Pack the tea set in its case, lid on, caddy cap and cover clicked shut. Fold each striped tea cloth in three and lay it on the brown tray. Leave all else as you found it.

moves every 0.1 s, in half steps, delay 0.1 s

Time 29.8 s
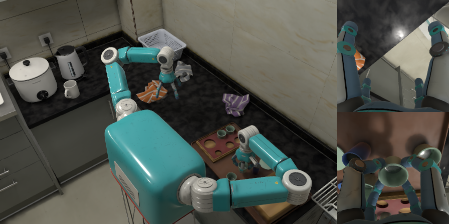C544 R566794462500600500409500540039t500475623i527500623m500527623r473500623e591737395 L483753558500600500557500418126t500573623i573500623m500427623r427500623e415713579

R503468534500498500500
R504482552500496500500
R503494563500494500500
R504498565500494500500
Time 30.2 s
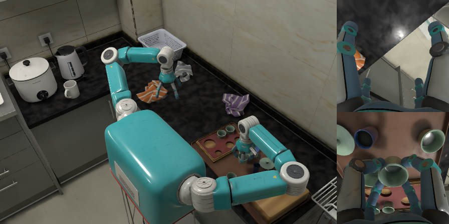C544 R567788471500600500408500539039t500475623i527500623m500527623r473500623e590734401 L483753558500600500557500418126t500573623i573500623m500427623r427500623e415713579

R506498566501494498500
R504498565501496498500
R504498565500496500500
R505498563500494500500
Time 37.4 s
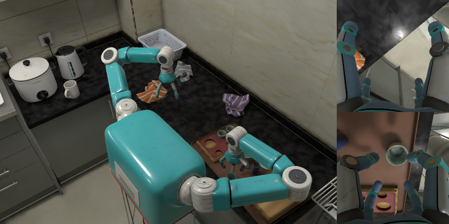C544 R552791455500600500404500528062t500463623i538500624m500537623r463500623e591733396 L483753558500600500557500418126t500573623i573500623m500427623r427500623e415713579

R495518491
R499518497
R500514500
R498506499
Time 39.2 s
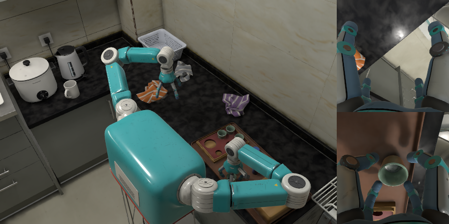C544 R551804454500600500404500528062t500463623i538500624m500537623r463500623e591742394 L483753558500600500557500418126t500573623i573500623m500427623r427500623e415713579

hold
Rt500505500i494500500m500495500r505500500
hold
Rt500505500r505500500
Rt500505500i494500500m500495500r506500500
Rt500505500i494500500m500495500r506500500
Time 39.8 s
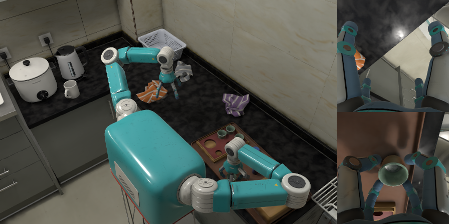C544 R551804454500600500404500528053t500467623i533500624m500533623r467500623e591742394 L483753558500600500557500418126t500573623i573500623m500427623r427500623e415713579

Rt500505500i494500500r506500500
Rt500505500i494500500m500496500r506500500
Rt500505500i499500499m500496500r503500500
Rt500500499i499500499m500498500r501500499
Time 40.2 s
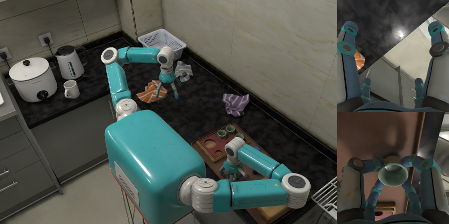C544 R551804454500600500404500528043t500473623i528500624m500529623r472500624e591742394 L483753558500600500557500418126t500573623i573500623m500427623r427500623e415713579

Rt500505498i491500497m500494498r508500497
Rt500509497i484500495m500488496r515500495
Rt500513495i480500492m500483493r519500492
Rm500484494
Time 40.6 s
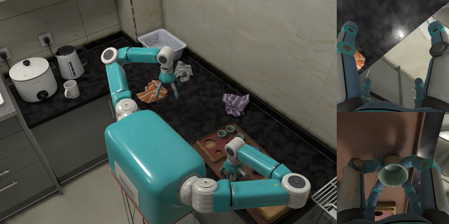C544 R551804454500600500404500528041t500474623i526500623m500528623r473500623e591742394 L483753558500600500557500418126t500573623i573500623m500427623r427500623e415713579

Ri482500493r518500493
hold
Rt500511496
hold
R498492499
R498484499
R500472500
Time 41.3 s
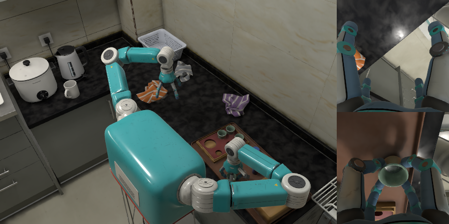C544 R551804454500600500404500528040t500474623i526500623m500527622r474500623e591742394 L483753558500600500557500418126t500573623i573500623m500427623r427500623e415713579

R501462498
R500452500
R499442502
R500446511
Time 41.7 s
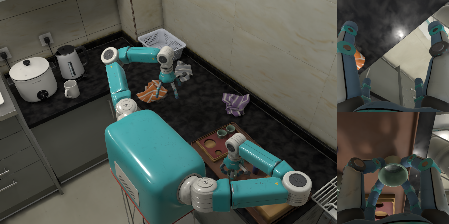C544 R551796454500600500404500528040t500474623i526500623m500527622r474500623e591737394 L483753558500600500557500418126t500573623i573500623m500427623r427500623e415713579

R503460528
R506476546
R507488558
R507496564
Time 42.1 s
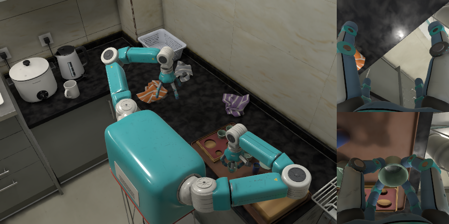C544 R552788460500600500404500528040t500474623i526500623m500527622r474500623e590733399 L483753558500600500557500418126t500573623i573500623m500427623r427500623e415713579

R508498567
R508498567e489496554
R508498567
R508498567
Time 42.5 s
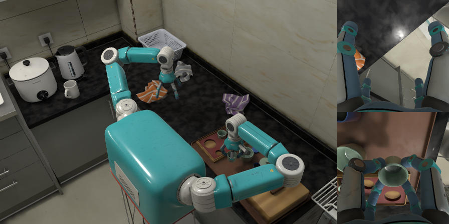C544 R554788474499600499404500528040t500474623i526500623m500527622r474500623e589733411 L483753558500600500557500418126t500573623i573500623m500427623r427500623e415713579

R508498567
R509498565
R509496565
R507496564
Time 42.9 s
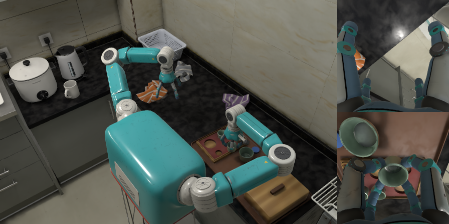C544 R557788489499600499404500528040t500474623i526500623m500527622r474500623e585734423 L483753558500600500557500418126t500573623i573500623m500427623r427500623e415714579

R507498564
R505504553
R504514537
R503522523
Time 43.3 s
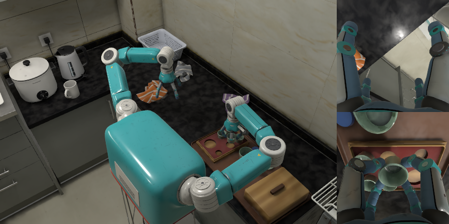C544 R559788503499600499404499528040t500474623i526500623m500527622r474500623e580735434 L483753558500600500557500418126t500573623i573500623m500427623r427500623e415714579

R500528511
R498530504501500498500
R498526499
R499520497
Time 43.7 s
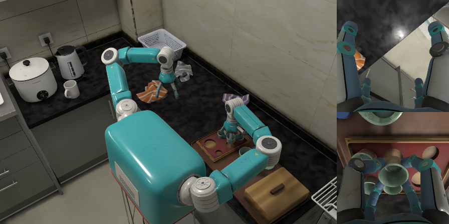C544 R559794506500600500404500528040t500474623i526500623m500527622r474500623e578738437 L483753558500600500557500418126t500573623i573500623m500427623r427500623e415714579

R499514497
R498508499
hold
hold
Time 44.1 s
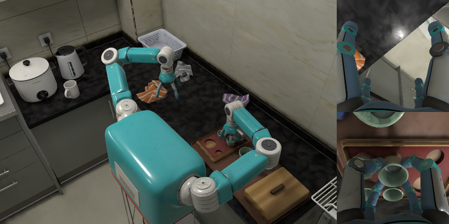C544 R559798506500600500404500528040t500474623i526500623m500527622r474500623e578741437 L483753558500600500557500418126t500573623i573500623m500427623r427500623e415714579

hold
R500498500
R500500500
R498504499
R498506499
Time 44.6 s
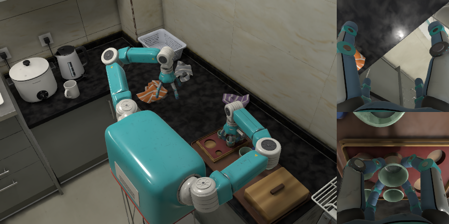C544 R559799506500600500404500528040t500474623i526500623m500527622r474500623e578741437 L483753558500600500557500418126t500573623i573500623m500427623r427500623e415714579

R498508499
R499508497
R501508498
R500506500
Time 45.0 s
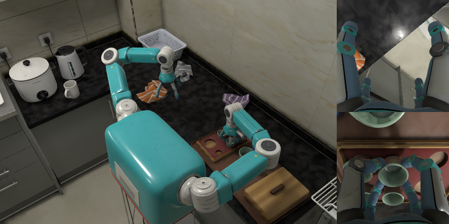C544 R559801506500600500404500528040t500474623i526500623m500527622r474500623e578742437 L483753558500600500557500418126t500573623i573500623m500427623r427500623e415714579

R498504499
R498502499
hold
hold
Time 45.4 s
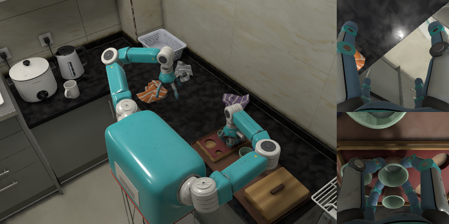C544 R559803506500600500404500528040t500474623i526500623m500527622r474500623e578743437 L483753558500600500557500418126t500573623i573500623m500427623r427500623e415714579

hold
Rt500506498i491500497m500492497r509500497
Rt500499500i499500500m500499500r501500500
Rt500498500i501500500m500501500r499500500
Rt500497500i503500500m500503500r497500500
Rt500497500i503500500m500504500r497500500
Rt500495500i506500500m500506500r494500500
Rm500504500
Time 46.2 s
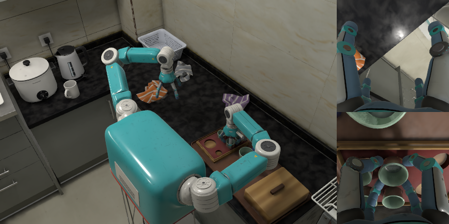C544 R559803506500600500404500528048t500470623i530500623m500531623r470500623e578743437 L483753558500600500557500418126t500573623i573500623m500427623r427500623e415714579

Rt500497500
Rt500498500
hold
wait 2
R498486499
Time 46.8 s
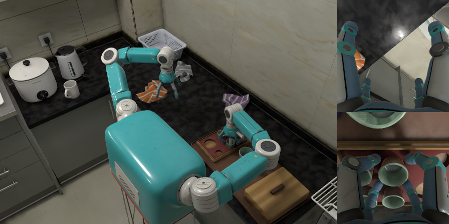C544 R559803506500600500404500528055t500466623i534500624m500534623r466500623e578743437 L483753558500600500557500418126t500573623i573500623m500427623r427500623e415714579

R498474499
R498458499e502474496
R502450496t500496500i504500500m500504501r496500500e503468497
R510448487t500488500i512500500m500513501r488500500e509468484
